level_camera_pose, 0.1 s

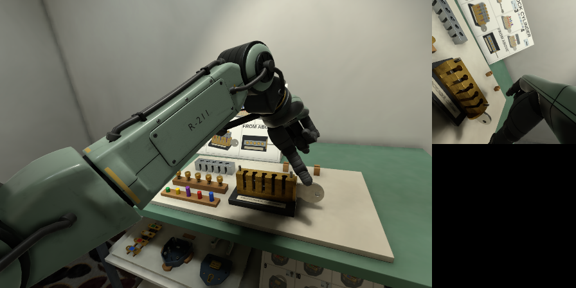R 178 218 406, 47 87 -15, 36 -3 93, 82, tips 19 -13 148, 19 124 149, 8 53 90, -13 49 80. Camera 358, -4 36 93, 100 10 0
R544554352547587485536497593082t500500500i500500500m500500500r500500500

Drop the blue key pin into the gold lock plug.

R543554352547587485536497593070t500509501i500490501m500500499
